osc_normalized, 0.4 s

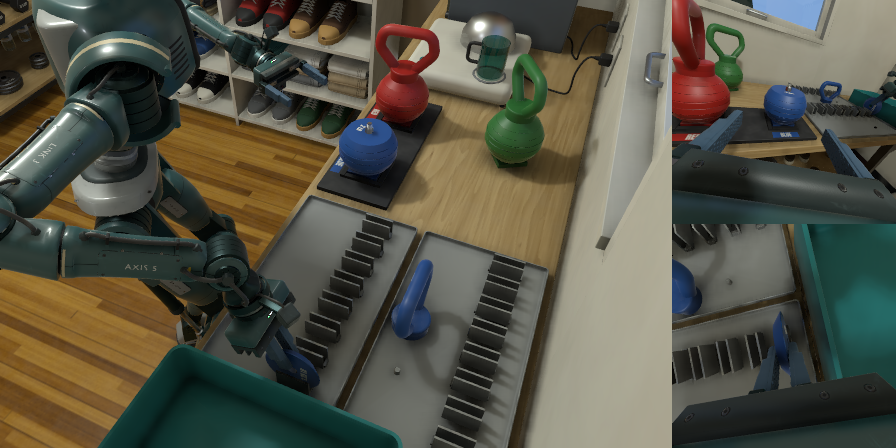R 225 -579 926, 31 -24 -92, -62 -79 -1, 14. L 392 81 972, 55 -83 -11, -83 -56 -1, 110. Base. Camera 189 -1044 1712, 17 67 -72, 97 -24 0

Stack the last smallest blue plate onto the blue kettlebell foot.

[0.083, 0.094, 0.343, 0.066, -0.108, -0.081, 1.00, 0.000, 0.000, 0.000, 0.000, 0.000, 0.000, -1.00, 0.000, 0.000, 0.000]
